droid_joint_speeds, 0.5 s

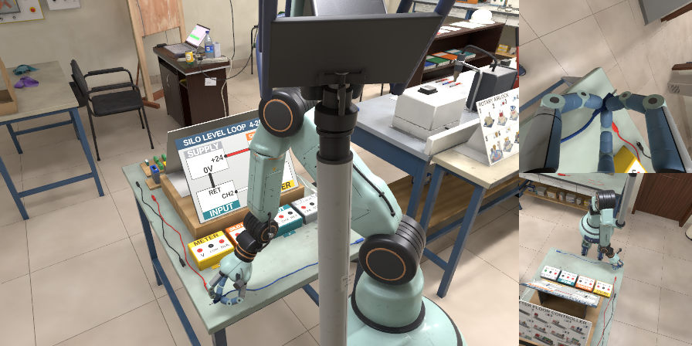R joints -28 33 136 113 30 -115, 273 303 55, 0 58 -82, 86 41 30, 8, tips 0 -14 133, 8 5 131, -11 8 133. Torso joints 290. Base. Camera -372 534 907, 73 -42 -54, -52 -86 -2

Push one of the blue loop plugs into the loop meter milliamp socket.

[-0.01, -0.29, -0.11, -1.30, -0.44, 0.99, 1.00, 0.000, 0.003, -0.001, 0.000, 0.000, 0.000, 0.000, -0.003, -0.002, 0.000, 0.000, 0.000, 0.000]
